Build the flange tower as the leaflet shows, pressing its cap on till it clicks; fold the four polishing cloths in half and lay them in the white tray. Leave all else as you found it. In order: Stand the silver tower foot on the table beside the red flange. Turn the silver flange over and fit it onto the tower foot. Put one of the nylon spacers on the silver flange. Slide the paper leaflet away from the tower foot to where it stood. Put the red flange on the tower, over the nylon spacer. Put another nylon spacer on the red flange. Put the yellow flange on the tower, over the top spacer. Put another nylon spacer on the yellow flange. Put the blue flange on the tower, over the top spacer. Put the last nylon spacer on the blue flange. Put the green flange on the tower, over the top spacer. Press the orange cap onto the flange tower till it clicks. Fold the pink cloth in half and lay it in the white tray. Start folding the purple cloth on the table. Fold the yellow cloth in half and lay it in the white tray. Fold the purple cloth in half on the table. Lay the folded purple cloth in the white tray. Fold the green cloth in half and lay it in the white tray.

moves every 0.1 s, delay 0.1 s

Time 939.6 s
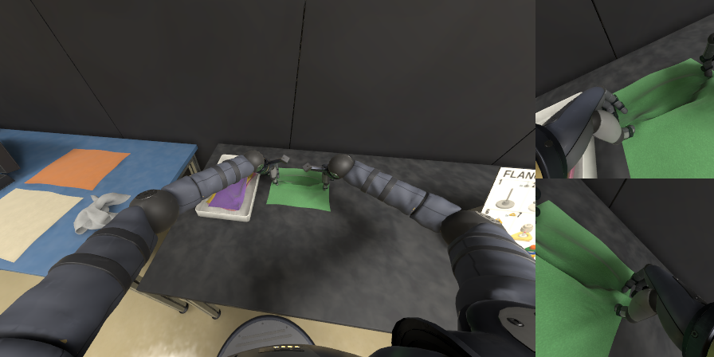C546 R561640379508600498516500599013t515527625i515568626m506544574r490540566l479539559e608588295 L511640387530595495484499401014t515473624i515432626m507457574r490460565l479461559e439581306 E492546

Rt500504500i501492499 Lt500496500i501508499
Rt500504500i501491499 Lt500496500i501510499
Rt500505500i501491499 Lt499495500
Ri501492500 Li501508499
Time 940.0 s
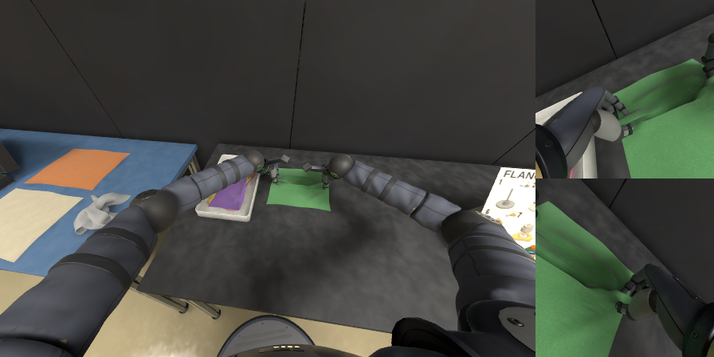C546 R561640379508600498516500599006t515532625i515563626m506544574r490540566l479539559e608588295 L511640387530595495484499401008t515469625i516436626m507457574r490460565l479461559e439581306 E492546

Rt500505500i501492500 Lt500494499i501509499
Rt500505500i501491499 Lt500494500
Rt500506500i502488498 Lt500494500i500505500
Rt500506499i502489497 Lt500499499i501506499
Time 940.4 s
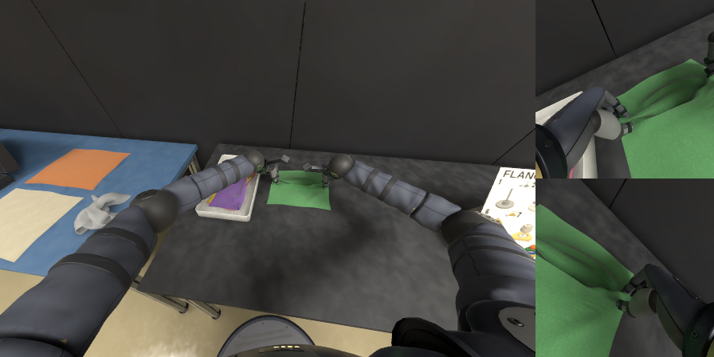C546 R561640379508600498516500599000t515536625i516559627m506544574r490540566l479539559e608588295 L511640386530595494484499401001t515466625i516444626m507457574r490460565l479461559e439581306 E492546

Rt500507499i501495499 Li501507499
Rt500507498i501492498 Lt500494499i501505499
R501502500t501515495i502485495m500500498r500500498l500500498 L501502500t500485497i501512496m500500499r500500499l500500499
Rt502523491i504477490m500500497r500500497 Lt501477493i503519492m500500497r500500497l500500497
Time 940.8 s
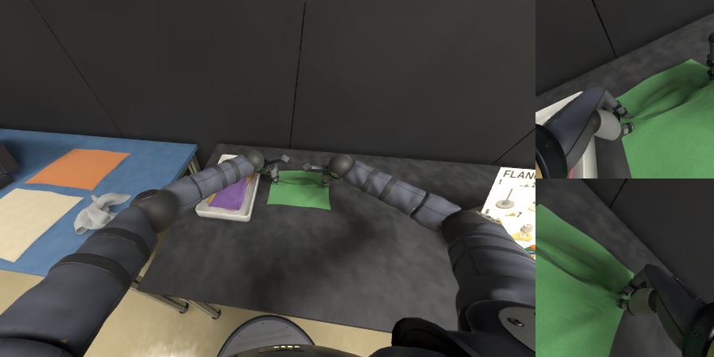C546 R561640378508600498516501599000t515538625i517554626m506544574r490540566l479539559e608588295 L511640386530595494484499401001t516467625i517445627m507457574r490460565l479461559e439581306 E492546

Rt503526490i505475489m500500497l501500497 L501503500t502472490i504525489l501500497
Rm500500497r500500497 L501504500m500500497r500500497
Rm500500497r500500497l501501498 Li503523489m500500497r500500497l501499498
R501502501m500500497l500500498 Lm500500497l500499498
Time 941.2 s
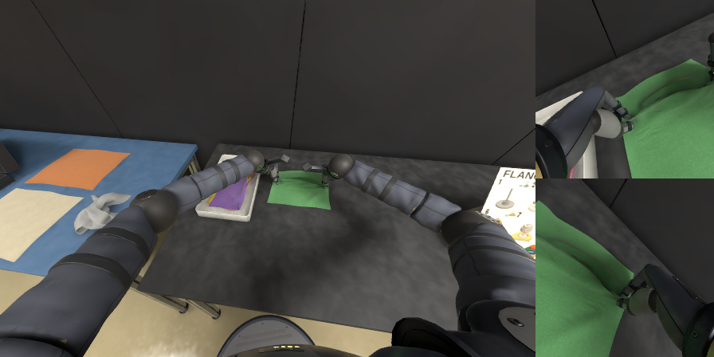C546 R561640378508600498515501599000t515538625i516552626m506544570r490540562l479539556e608588295 L511640386530595494484499401000t516465625i517447626m507457570r491460562l479461556e439581306 E492546

Rm500500497r500500497l500500498 L501503501m500500497r499500497l500500498
Rm500500497l500500498 Lm500500497r499500497l500500498
Rm500500497r500501497l500501498 Lm500500497l500499498
Rm500500497l500501498 Lm500500497r500499498l500499498
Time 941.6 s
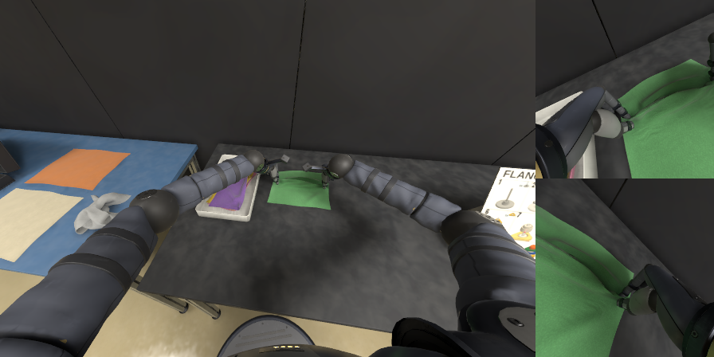C546 R561640378508600498516501599000t515538625i516552626m506544566r490540559l479540554e608588295 L511640386530595494484499401000t516465625i517447626m507457566r490460559l479460553e439581306 E492546

Rr500501498l500501498 Ll500499498
Rm500501498r500501498 Lm500499498r500499499
Rl500501499 Lr500499499l500499499
R501501501r499501499 L501502501m500499499
R501498501r499501499 L501499500m500499499r500499499
R501494500501500500500r499502499 L500495500501500500500r500499499
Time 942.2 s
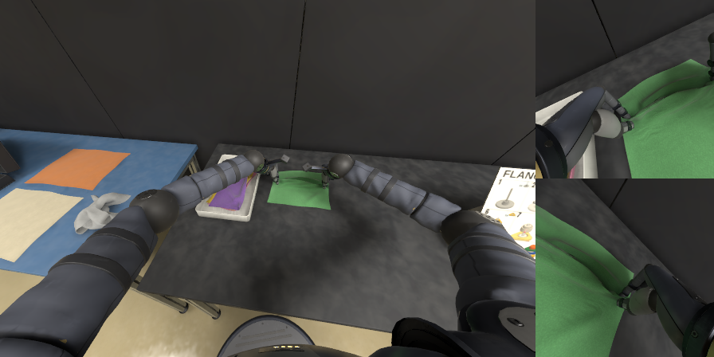C546 R561640378508600498516501599000t515538625i516552626m506545563r490542556l478542551e608588295 L511640386530595494484498401000t516465625i517447626m507456563r490458557l478458551e439581306 E492546

R500489499 L500490500
R500485498501500500500r500501500 L500485498501500500500
R499482498 L500482497502500500500i504522490
R499481497501500499500 L500482497
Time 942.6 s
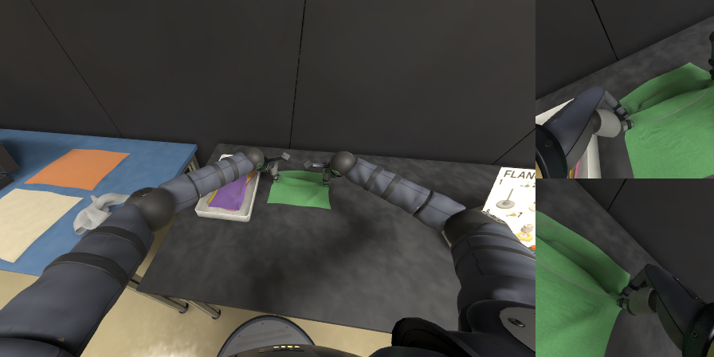C546 R561636378508600499516500599000t515538625i516552626m506545563r489543556l478542551e609586294 L511636386530595495484500401000t517462625i517448626m507455562r490458556l478458551e437579306 E492546

R499482497 L499482497
R500482497501500500500 L500481497
R500482497 L500481496
R499482496 L499482496501500499500
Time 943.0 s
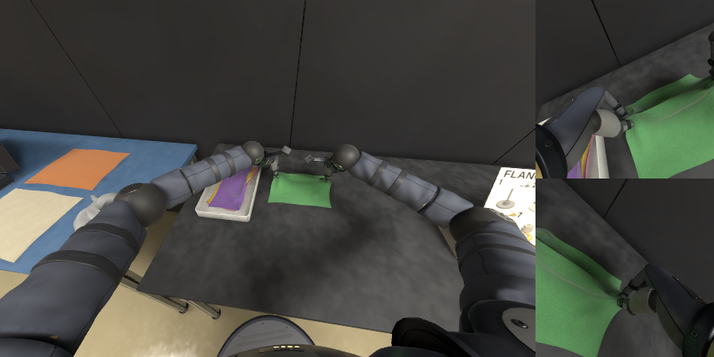C546 R561628376509600501515498599000t514539625i516552626m506545563r490543556l478542551e611584294 L511628384530595496485501401000t516462625i517448626m507455562r490458556l478458551e433576307 E492546

R499482495 L499482495
R499483493 L499483493e491490501
R499484491501500500500 L499484492
R499485490 L499485490
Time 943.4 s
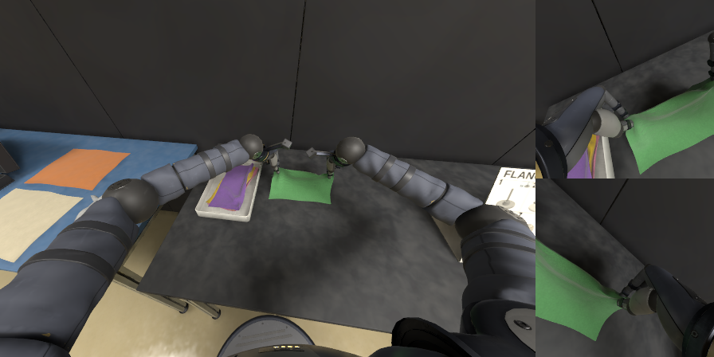C546 R561620374509600501515498599000t514539625i516552626m506545563r490543556l478542551e612581294 L511621382531595497485502401000t516462625i517448626m507455562r490458556l478458551e429573307 E492546

R498485489 L498485489501500500500
R498485489 L498485489
R498485489501500499500 L498486489
R498486489 L498486488
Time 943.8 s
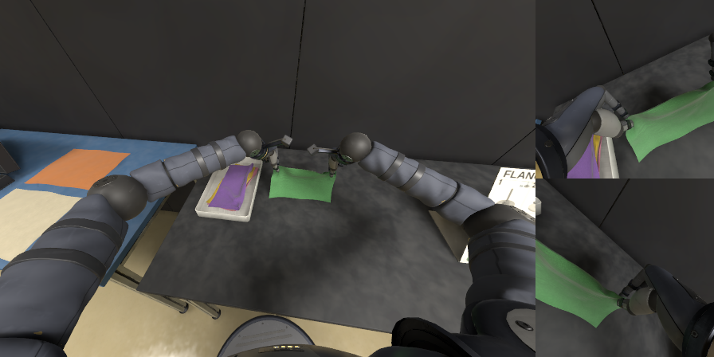C546 R560614370509600502515497599000t514539625i516552626m506545563r490543556l478542551e614579293 L510614378531595499485503401000t516462625i517448626m507455562r490458556l478458551e425570307 E492546

R498487488 L498487487
R498489486 L498489486
R498490484 L498490485
R498492485e506493497 L498492485e490494498
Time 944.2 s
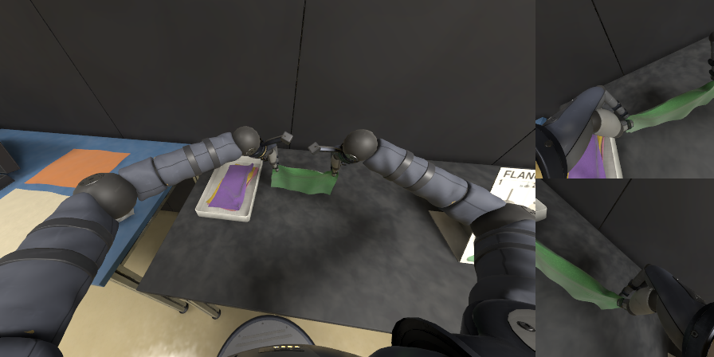C546 R559608364509600503515495599000t514539625i516552626m506545563r490543556l478542551e616577292 L509609372531595499485503401000t516462625i517448626m507455562r490458556l478458551e421568306 E492546

R498494486 L498493486501500500500
R499495489 L499495489
R498496492 L499497492
R499498495 L499498495
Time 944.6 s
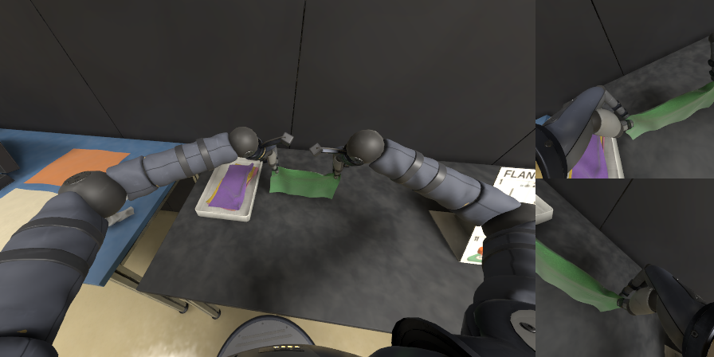C546 R558605359509600503515495599000t514539625i516552626m506545563r490543556l478542551e618575291 L508605366531595500485505401000t516462625i517448626m507455562r490458556l478458551e417566306 E492546

hold
L500500499
R500500500
hold
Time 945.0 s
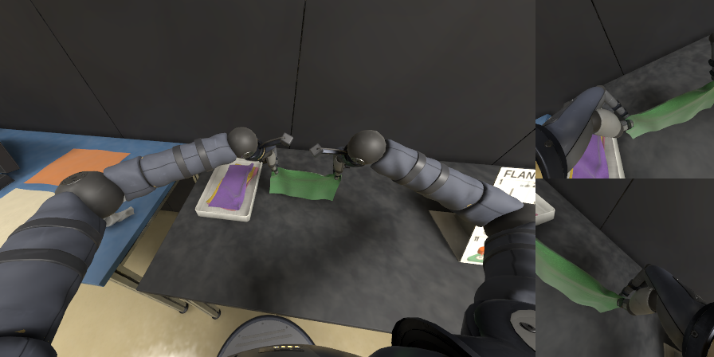C546 R558604357509600503515496599000t514539625i516552626m506545563r490543556l478542551e618575290 L508605365531595499485504401000t516462625i517448626m507455562r490458556l478458551e416566305 E492546

hold
hold
hold
hold
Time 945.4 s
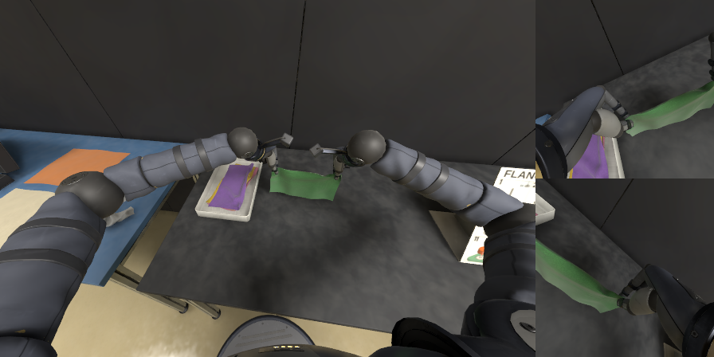C546 R558604357509600503515496599000t514539625i516552626m506545563r490543556l478542551e618575290 L508605365531595499485504401000t516462625i517448626m507455562r490458556l478458551e416566305 E492546

hold
hold
hold
hold
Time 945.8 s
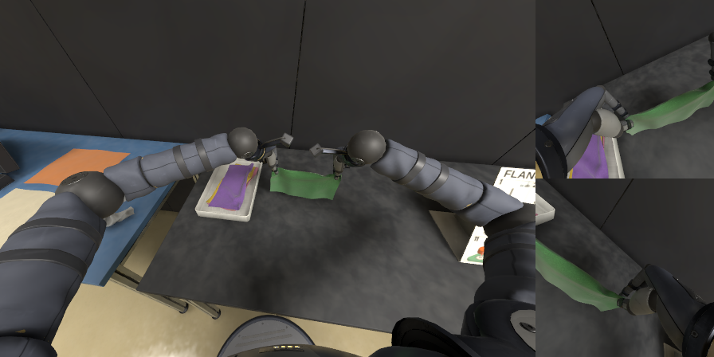C546 R558604357509600503515496599000t514539625i516552626m506545563r490543556l478542551e618575290 L508605365531595499485504401000t516462625i517448626m507455562r490458556l478458551e416566305 E492546

hold
hold
hold
hold
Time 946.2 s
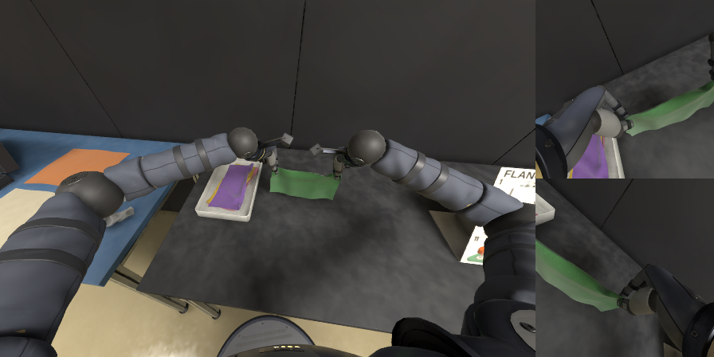C546 R558604357509600503515496599000t514539625i516552626m506545563r490543556l478542551e618575290 L508605365531595499485504401000t516462625i517448626m507455562r490458556l478458551e416566305 E492546

hold
R500501498 L500501498
R499504496 L499503496499500500500
R499507493499500500500 L499507493
R499508491498500501500 L498509491498500500500
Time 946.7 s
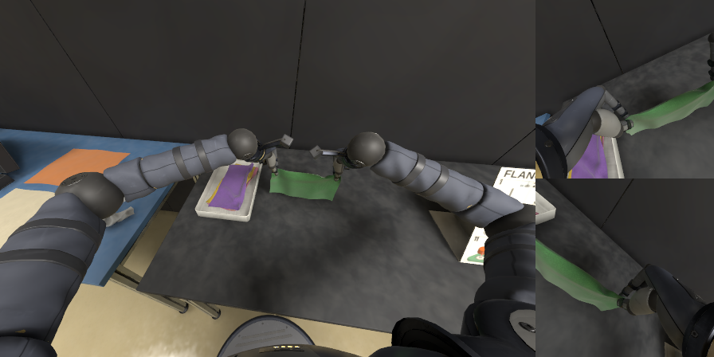C546 R558606356509600503515496599000t514539625i516552626m506545563r490543556l478542551e618575290 L508606364531595499485503401000t516462625i517448626m507455562r490458556l478458551e416567305 E492546

R499510490498500501500 L498511491
R499512492 L499512492498500501500
R499515497499500500500 L500514497
R500515502 L500515502
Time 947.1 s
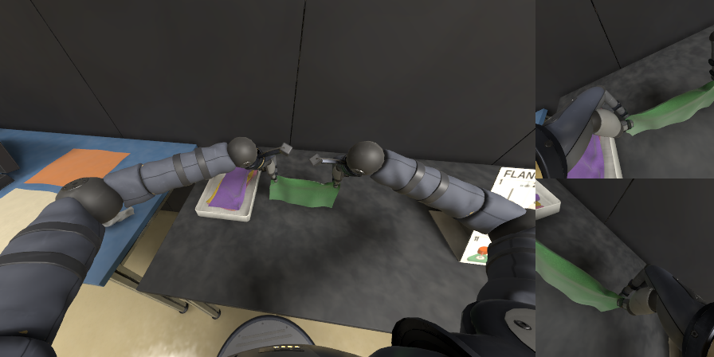C546 R557610353508600501516498599000t514539625i516552626m506545563r490543556l478542551e619576288 L507611360530595496485501401000t516462625i517448626m507455562r490458556l478458551e415569304 E492546

R500515507 L501515507
R501513511 L501513511
R502512512501500500500 L501512513501500499500
R502512513 L502512513
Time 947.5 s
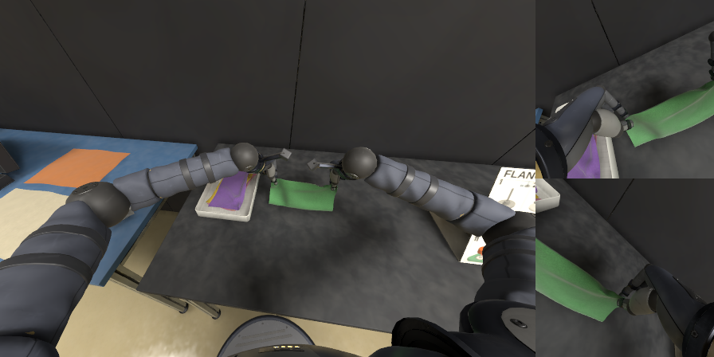C546 R558617356508600500515499599000t514539625i516552626m506545563r490543556l478542551e618578288 L507617364530595496485500401000t516462625i517448626m507455562r490458556l478458551e416572304 E492546

R502512513 L502512512501500500500t501476490e508502502
R502512513501500500500 L502512513
R502512513 L502512513502500500500
R502513512501500500500 L502513512
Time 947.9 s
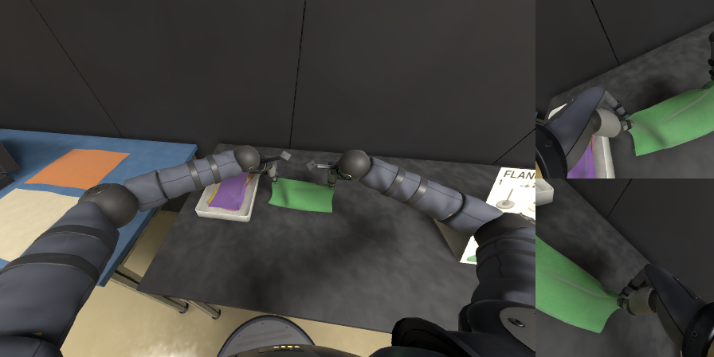C546 R559622362509600501515498599000t514539625i516552626m506545563r490543556l478542551e617581289 L509623370530595497485502401000t516462625i517448626m507455562r490458556l478458551e420574305 E492546

R502513512 L501512512
R501512512502500499500 L502512512
R501512512 L502513512501500500500
R502512513 L501513513
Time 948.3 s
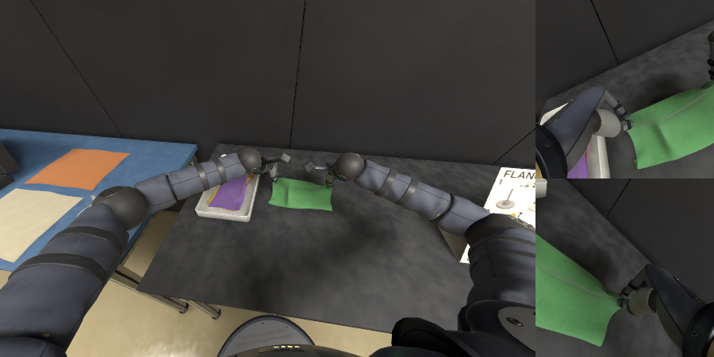C546 R560628367509600503515496599000t514539625i516552626m506545563r490543556l478542551e615583290 L509628375530595498484503401000t516462625i517448626m507455562r490458556l478458551e424577305 E492546

R502512513 L501512513
R502512513 L502512513
R502512513 L502512513
R502512513 L502511513
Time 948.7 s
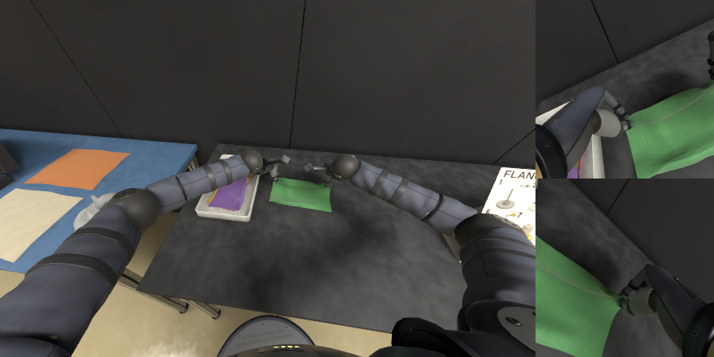C546 R560633373509600503515496599000t514539625i516552626m506545563r490543556l478542551e612585291 L510634381530595498484503401000t516462625i517448626m507455562r490458556l478458551e429579305 E492546

R502510512 L502509512
R501508511500500501500 L501508511
R501505509499500501500 L500506509499500500500
R500502506499500500500 L501503506
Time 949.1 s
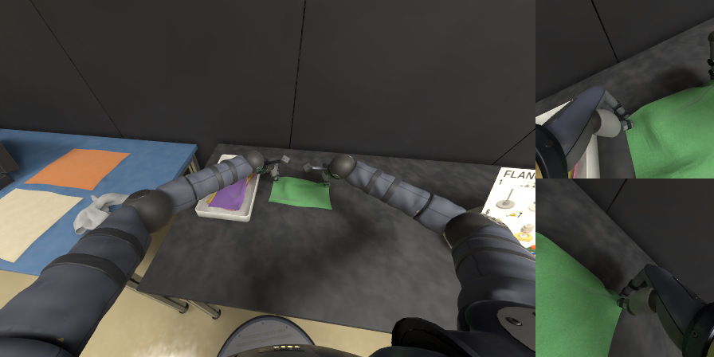C546 R561638378509600502515497599000t514539625i516552626m506545563r490543556l478542551e609587293 L511638386530595498484503401000t516462625i517448626m507455562r490458556l478458551e435581306 E492546

R500501503
L500500501
hold
L500500500
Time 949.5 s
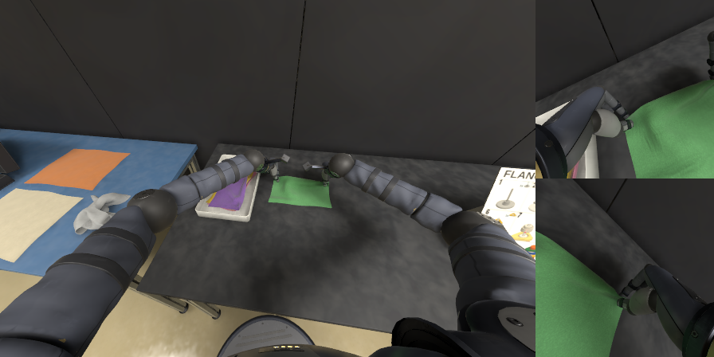C546 R561638379509600501515497599000t514539625i516552626m506545563r490543556l478542551e608588294 L511639387530595497484502401000t516462625i517448626m507455562r490458556l478458551e438581306 E492546

hold
hold
hold
L500499500
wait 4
R500499501t503520492i504481492m500500501r500499501 L500500501500499500500t500481492i503517492m500500501r500500501l500501501
R501499501t502502497i501499498m500499505r500498503l500499501 Lt499498497i500500498m500501505r500502503
R501499501t501484499i499520501m500499509r500499505l501498505 L500499501500499500500t498515499i498481500m500501507r500502506l501503505
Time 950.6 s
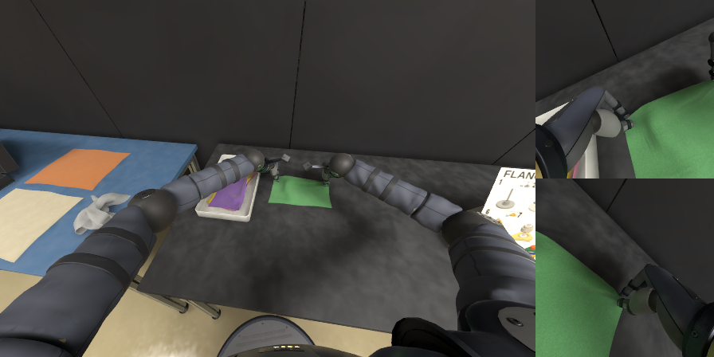C546 R561638380509600502515497599000t514539625i516553626m506545564r490543557l478542551e608588294 L511638387530595498485502401000t517462625i518448626m507455563r490458556l478458551e438580306 E492546

R500499501t501479500i499524500m500501507r500498508l501498508 L500499501t498521500i497476500m500503509l501502505
Rt500478500i498524499m500500506 L500499501t499522501i498476500m500502505
R500499501t500489500i499510499r500499504 L500499501t500511500i499489499m500501504r500500502
Rr500500502 L500499501t500503500i500498500m499499503r500500502l500500502
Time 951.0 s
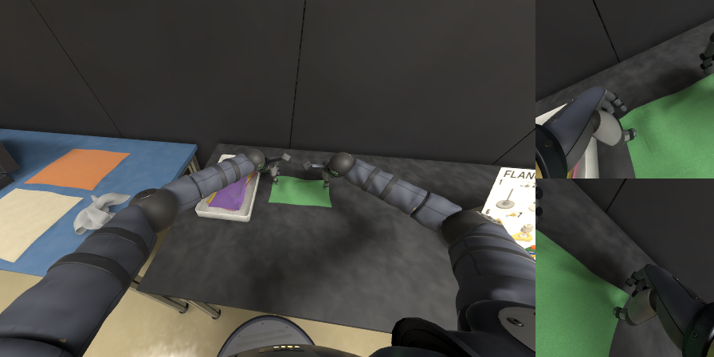C546 R562638380509600501515497599027t515518624i515576625m506544573r490540565l479539559e608588294 L511638388530595498486502401026t515482624i515424625m507458572r490460562l479461556e439580306 E492546

R500499501 L500499501r500500502
R500499501t500501500m500500501 L500499501m500499501r500500502
R500499501 L500499501r500500502l500500502
R500499501 L500499501r500500502
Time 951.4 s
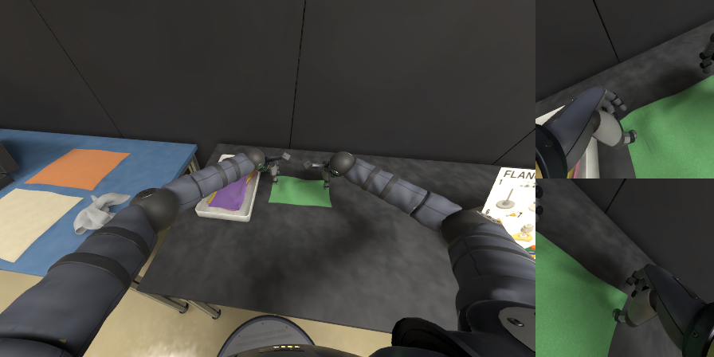C546 R562638381509600501515497599028t515517624i515577625m506544574r490540566l479539559e608587295 L511638388530595498486502401028t515483624i515424626m506457574r490460564l478461558e439580306 E492546

R500499501 L500499501
hold
Ll501500500
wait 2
R499500498 L500500497501500500500
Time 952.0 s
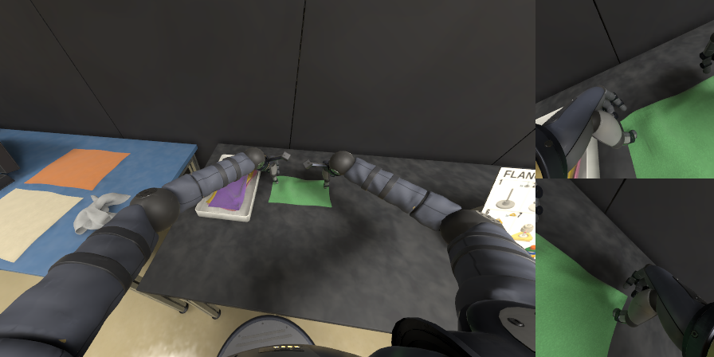C546 R562637381509600502515497599028t515517624i515577625m506544574r490540566l479539559e608587295 L511638389530595498486502401028t515483624i515424626m506457574r490460566l479461560e440580306 E492546

R499500497500499500500e503496500 L500500495
R499499495501499500500 L498500493501499499500e489499500
R499499495502499500500 L498499491502499499500
R499503496 L499501493
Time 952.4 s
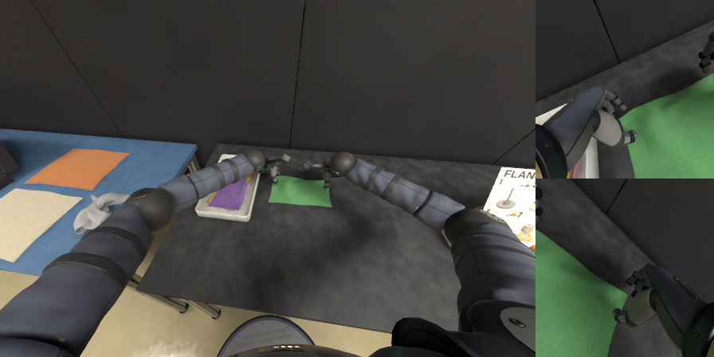C546 R561637379509600503514496599028t515517624i515577625m506544574r490540566l479539559e609586294 L511637387531595500487504401028t515483624i515424626m506457574r490460566l479461560e437580306 E492546

R500504498 L500505496
R500505499500499500500 L500505499
R500504500 L500504500
hold
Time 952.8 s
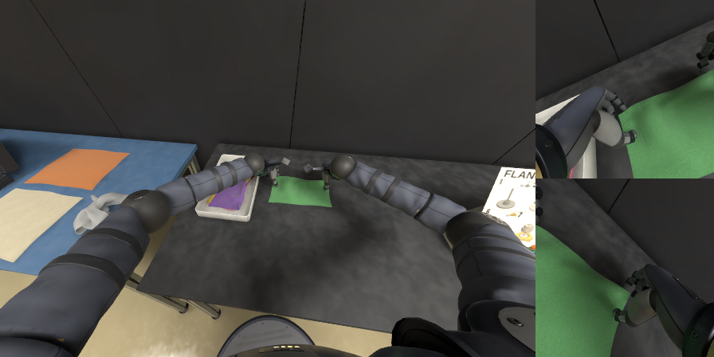C546 R561639379509600503513495599028t515517624i515577625m506544574r490540566l479539559e610587293 L511639385531595501487505401028t515483624i515424626m506457574r490460566l479461560e435581306 E492546

hold
R500500499
hold
R500500500
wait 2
R500501500 L500501499
hold
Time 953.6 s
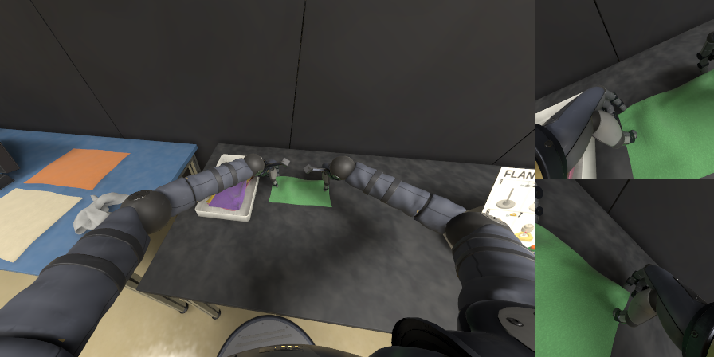C546 R561639379509600503513495599028t515517624i515577625m506544574r490540566l479539559e610587293 L511639385531595501487505401028t515483624i515424626m506457574r490460566l479461560e435581306 E492546

L500501500
L500501500
R500501500 L500502500
hold
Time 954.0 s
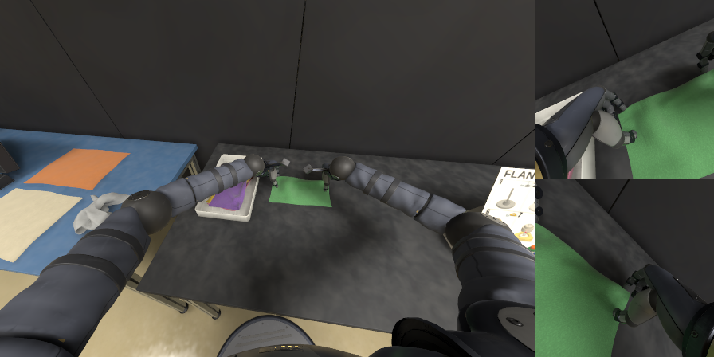C546 R561639379509600503513495599028t515517624i515577625m506544574r490540566l479539559e610587293 L511640385531595501487505401028t515483624i515424626m506457574r490460566l479461560e435581305 E492546

L500502500
R500501501 L500502501
R500501503 L500502503
R500501505 L501502505
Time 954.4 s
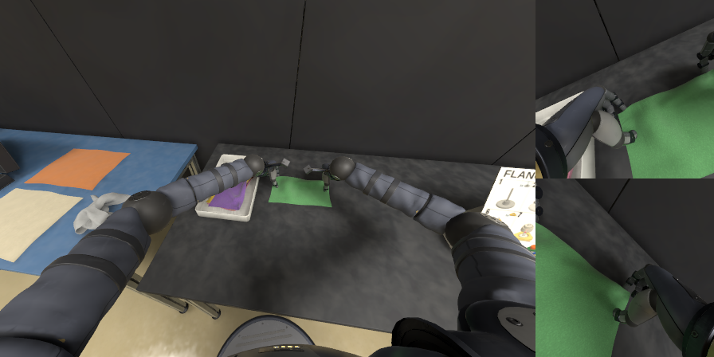C546 R561640379509600503513495599028t515517624i515577625m506544574r490540566l479539559e609587294 L511640385531595500487505401028t515483624i515424626m506457574r490460566l479461560e435581306 E492546

R501501507 L501502507t499498500
R501502508 L501502508
R501502508 L500502509t500495500
R501502508 L500503509t500493500
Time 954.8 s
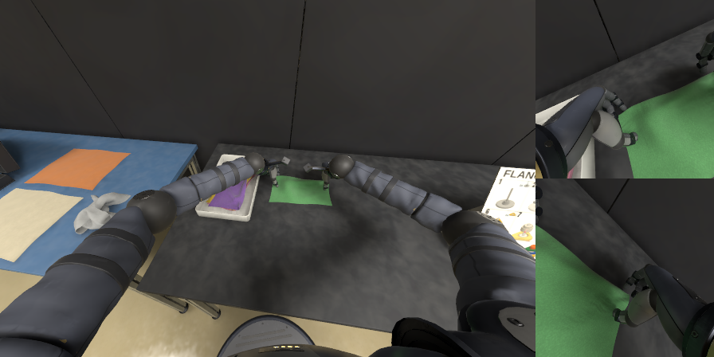C546 R562640382509600503513495599029t515516624i515577625m506544574r490540566l479539559e608587295 L512640388531595500486504401032t515487625i515424626m506457574r490460566l479461560e438581306 E492546

R501502508 L500503509
R501502508 L500503508t499491499
R501502507t500503500 L500503508
R501501505 L500503507t498490499
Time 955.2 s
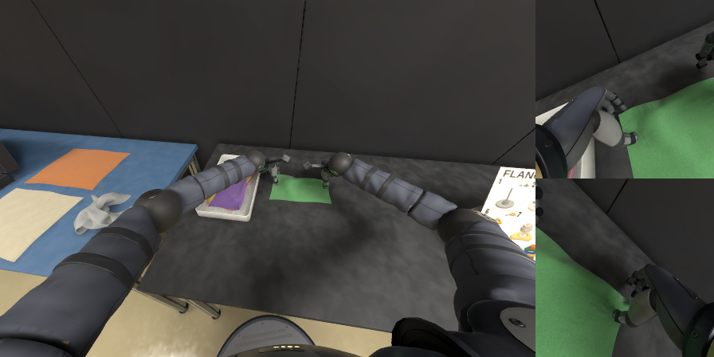C546 R562640385509600503513496599030t515515624i515577625m506544574r490540566l479539559e607588297 L512640391532595500486504401032t516487625i515424626m506457574r490460566l479461560e442581307 E492546

Lt498491499
hold
Rt501503500 Lt498492499
hold
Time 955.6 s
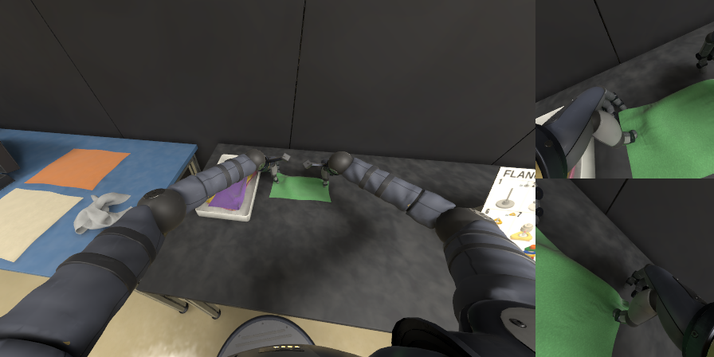C546 R562640386509600503513496599028t515517624i515577625m506544574r490540566l479539559e606588297 L512640392531595500486504401027t516482624i515424626m506457574r490460566l479461560e443580307 E492546

hold
Lt498495499
R500502501
Rt500501500 Lt498496499
R500502499 L499502503t498497500
R500502497t501501500 L500502505t498498500
R500502496t501500500 L500502506t498499500
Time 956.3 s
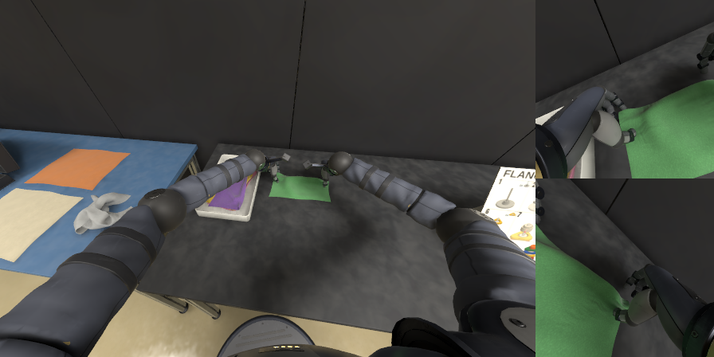C546 R562640385509600503513495599026t515519624i515577625m506544574r490540566l479539559e606588297 L512640392531595500487505401025t515481624i515424626m506457574r490460566l479461560e443580307 E492546

R499502496499500500500t501498500 L500503506500500500500
R499502497498500500500 L500503505499500500500
R499502498497500500500t500496501 L499503504498500501500
R500502499497500500500t500495501 L499503503498500501500
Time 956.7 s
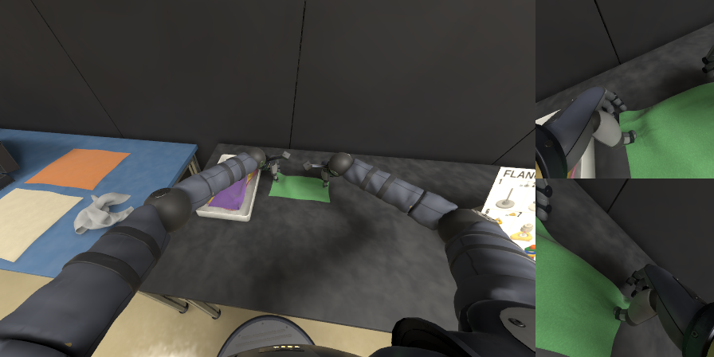C546 R562640383509600502513497599025t515521624i515577625m506544574r490540566l479539559e607588296 L512640394531595498486503401028t514483624i515424626m506457574r490460566l479461560e447580307 E492546

R500502500498500500500
Rt500495500 Lt499496500
R500502500499500500500t500503500i500496500 L499503501500499500500t500493500i500505500
Rt500505500i500495500 Lt501494500
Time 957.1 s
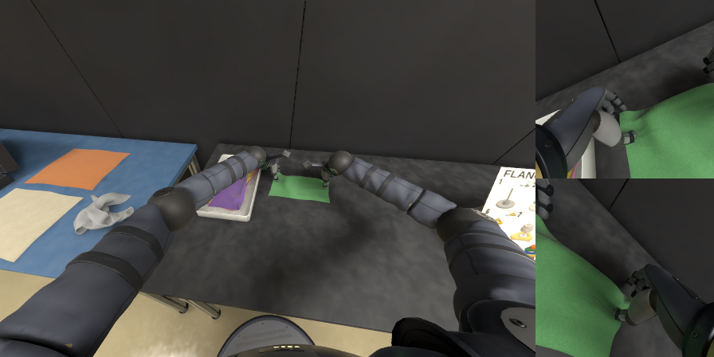C546 R562640383509600499513500599027t515518624i515577625m506544574r490540566l479539559e607587297 L512640394531595497486501401028t514483624i515424626m506457574r490460566l479461560e449579307 E492546

Ri500495500 Lt501499500i500506500
Rt500505500i500495500 L500502502i500506500
Rt500505500i500495500 Li500506500
Rt500506500i500494500 L500503501i500506500
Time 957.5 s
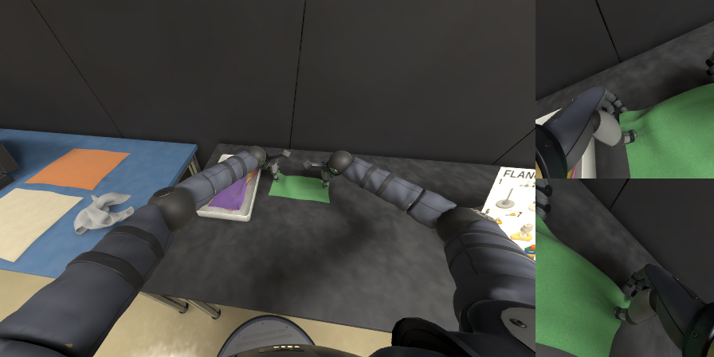C546 R562640383509600498513500599021t515521625i515571626m506544574r490540566l479539559e607587297 L512640394531595496487501401024t515483624i515431626m507457574r490460566l479461560e449579307 E492546

Rt500507500i500494500 Li500506500
Rt500507500i500494500 Li500506500
Rt500507499i500494500 Li500506500
Rt500508499i500494500 Li501506500
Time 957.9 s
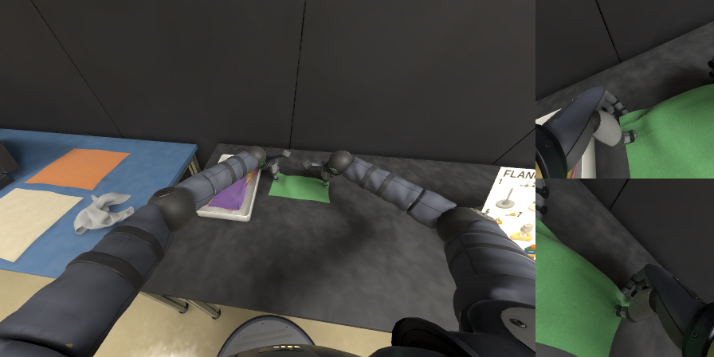C546 R562640383509600498513501599013t515525625i515564626m506544574r490540566l479539559e607587297 L512640394531595497487501401020t515482624i515438626m507457574r490460566l479461560e449579307 E492546

Rt501508499i501494500 Li501506500
Ri501494500 L500503501i501507500
Rt501506500i501494500 Li501507499
R501503501t501506500i501494500 Li501507498
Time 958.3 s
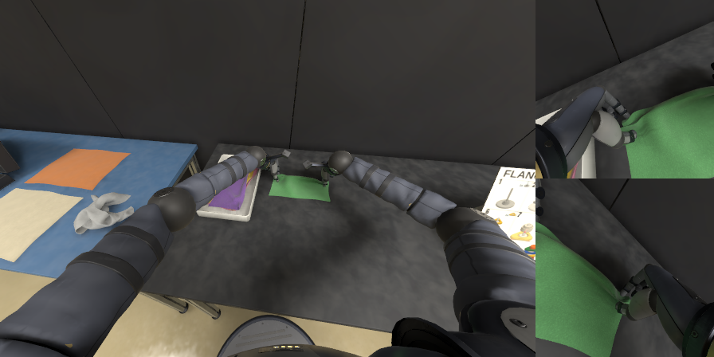C546 R562640383509600498513500599004t515531625i516557626m506544574r490540566l479539559e606587297 L512640394531595497487501401017t515483624i516445626m507457574r490460566l479461560e449579307 E492546

Rt501506499i501494499 Li501507498
Rt501504499i501493498 Lt500490499i501507498m500500499r500500499l500500499
Rt500505499i500497499 Lt501482497i502513495m500500497r500500497l500500497
R501502501t501511497i501492497m500500498r500500499l500500499 Lt502474494i504519491
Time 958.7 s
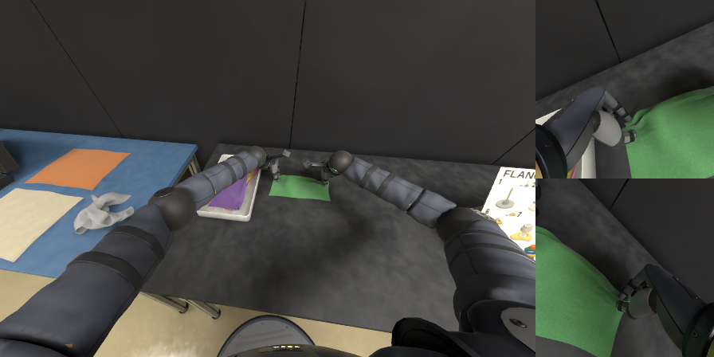C546 R562640383509600498513500599000t515534625i517550625m506544574r490540566l479539559e607587297 L512640394531595497487501401011t515481624i518453624m507457574r490460566l479461559e449579307 E492546

Rt502519493i503485493m500500497r500500497l500500497 Lt502477494i504517491m500500497r500500497
Rt503523491i504480490m500500497 Lt501479494i503516491m500500497r500500497l501499498
Rm500500497r500500497 L499503501m500500497l501499498
R500502501m500500497r500500497l501501498 Lt501479494m500500497r500500497l501499498
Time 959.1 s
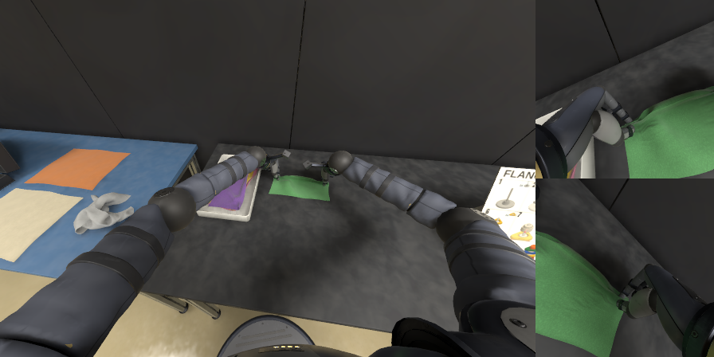C546 R562640383509600498513500599000t515536624i517550625m506544572r490540563l478540557e606587297 L512640394531595497487501401001t515473623i518457623m507456570r490460562l479460556e449580307 E492546

Ri504480491m500500497l501501498 Lt501478494m500500497r500500497l500500498
Rm500500497r500500497l501501498 Lm500500497l500500498
R500503501m500500497r500501497l500500498 Lm500500497r500499497l500500498
Rm500500497l500500498 Lm500500497l500499498
